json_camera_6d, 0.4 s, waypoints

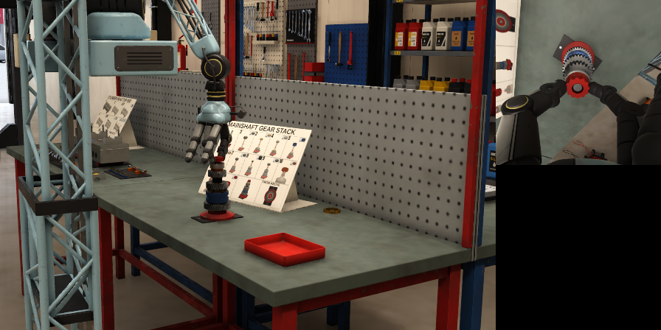R -99 -29 2161, 0 99 17, -47 15 -87, 31, tips 0 -29 175, 30 120 161, 0 25 177, -30 116 164. Camera 544, 1 -99 -17
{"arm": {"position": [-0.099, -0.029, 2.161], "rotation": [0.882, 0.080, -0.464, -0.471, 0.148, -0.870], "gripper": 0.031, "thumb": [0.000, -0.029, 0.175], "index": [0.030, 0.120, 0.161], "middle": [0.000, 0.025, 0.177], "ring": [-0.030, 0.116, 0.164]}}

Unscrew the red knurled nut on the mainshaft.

{"arm": {"position": [-0.097, -0.029, 2.161], "rotation": [0.984, -0.031, 0.174, 0.177, 0.167, -0.970], "gripper": 0.016, "thumb": [0.000, -0.011, 0.169], "index": [0.030, 0.107, 0.170], "middle": [0.000, -0.004, 0.165], "ring": [-0.030, 0.106, 0.171]}}
